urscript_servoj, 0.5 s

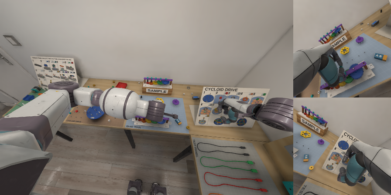R joints 74 91 -82 139 43 -56 63, 466 -367 213, 0 0 -100, 100 1 0, 11, tips 24 36 133, 26 80 135, 9 54 93. L joints 73 34 -94 130 23 -96 97, 484 -5 112, 0 1 -100, -100 -5 0, 0, tips 25 -44 133, 27 -73 135, 9 -55 82. Torso joints 553. Base. Head 9 50. Camera 126 11 709, 64 10 -76, 15 -99 0
servoj([1.2850, 1.5932, -1.4247, 2.4230, 0.7509, -0.9734, 1.0920]) # right
rq_move(232) # right
set_thumb([0.024, 0.036, 0.133]) # right
set_index([0.026, 0.080, 0.135]) # right
set_middle([0.009, 0.054, 0.093]) # right
servoj([1.2737, 0.5968, -1.6378, 2.2665, 0.4068, -1.6764, 1.7009]) # left
rq_move(255) # left
set_thumb([0.025, -0.044, 0.133]) # left
set_index([0.027, -0.073, 0.135]) # left
set_middle([0.009, -0.055, 0.082]) # left
set_torso([0.553])
set_base([0.000, 0.000, 0.0000])
set_head([0.1500, 0.8706])

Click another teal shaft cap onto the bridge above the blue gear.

servoj([1.2849, 1.5942, -1.4249, 2.4234, 0.7508, -0.9712, 1.0924]) # right
servoj([1.2484, 0.5154, -1.6568, 2.2110, 0.3741, -1.6942, 1.7259]) # left
set_thumb([0.025, -0.047, 0.132]) # left
set_index([0.027, -0.069, 0.134]) # left
set_base([0.000, 0.000, -0.0002])
